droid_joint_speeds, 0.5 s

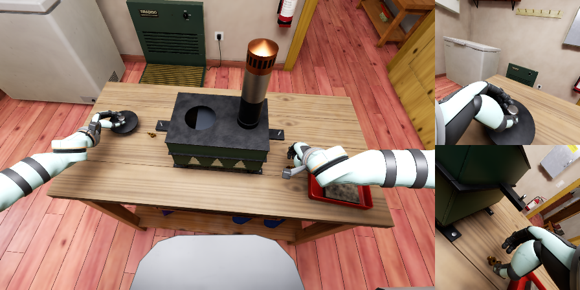R joints 51 70 -82 130 40 -82 121, 393 -232 47, 0 0 -100, 100 -10 0, 30, tips 13 18 104, 20 60 105, 5 60 105. L joints 22 59 -41 87 -8 -17 151, 566 332 45, 53 -66 -53, -78 -63 0, 15, tips 11 -26 104, 20 -54 105, 6 -55 105. Torso joints 269. Base. Camera 117 0 602, 52 -1 -85, -1 -100 0

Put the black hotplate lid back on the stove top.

[0.00, -0.01, 0.00, -0.01, 0.00, 0.01, 0.00, 0.63, 0.000, 0.000, 0.000, 0.000, 0.000, 0.000, 0.000, 0.000, 0.000, 0.25, 0.51, -0.14, 0.42, 0.67, -0.06, -0.22, 0.99, 0.000, 0.000, 0.000, 0.000, 0.000, 0.000, 0.000, 0.000, 0.000, 0.002, 0.000, 0.000, 0.000]
